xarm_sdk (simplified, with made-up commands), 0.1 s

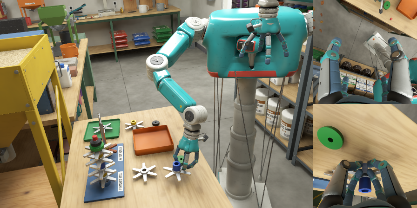R 551 -294 903, 20 -20 -96, 98 5 20, 16, tips 0 -14 122, 13 0 121, 0 16 122, -16 0 122. L 419 -18 1305, 0 0 -100, 0 -100 0, 126, tips 0 73 123, 73 0 123, 0 -73 123, -73 0 123. Base. Camera 1358 -209 1597, -87 -19 -46, -17 98 -8
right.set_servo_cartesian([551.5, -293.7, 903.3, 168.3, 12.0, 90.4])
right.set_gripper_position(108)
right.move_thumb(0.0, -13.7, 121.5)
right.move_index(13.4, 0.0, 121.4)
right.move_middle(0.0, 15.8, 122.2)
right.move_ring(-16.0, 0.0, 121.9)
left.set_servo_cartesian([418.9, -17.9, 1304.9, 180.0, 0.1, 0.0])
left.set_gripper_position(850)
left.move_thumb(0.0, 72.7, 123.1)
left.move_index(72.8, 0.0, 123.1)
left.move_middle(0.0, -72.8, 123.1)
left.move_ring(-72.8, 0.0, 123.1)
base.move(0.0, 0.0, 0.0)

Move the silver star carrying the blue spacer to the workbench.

right.set_servo_cartesian([554.3, -286.2, 877.3, 167.9, 12.2, 90.3])
right.set_gripper_position(7)
right.move_thumb(-1.0, 1.4, 112.5)
right.move_index(-8.6, 3.0, 107.4)
right.move_middle(-3.0, -13.2, 100.3)
right.move_ring(13.0, 2.0, 99.9)
left.set_servo_cartesian([418.6, -18.0, 1305.0, 180.0, 0.2, 0.0])
base.move(0.2, 0.0, 0.0)
